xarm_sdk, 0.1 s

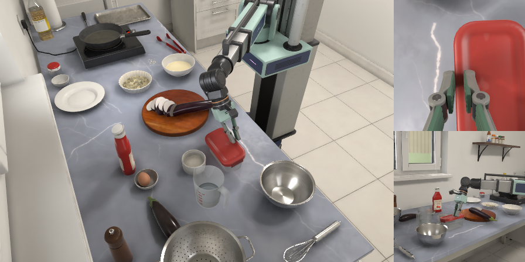R 487 512 105, -15 49 -86, 99 1 -17, 11. Camera 953 1157 922, -31 -64 -71, -89 45 -2
arm.set_servo_cartesian([487.5, 512.2, 104.7, -169.0, -28.9, 85.3])
arm.set_gripper_position(95)

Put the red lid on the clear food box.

arm.set_servo_cartesian([482.1, 512.1, 104.6, -169.1, -29.0, 85.3])
arm.set_gripper_position(0)
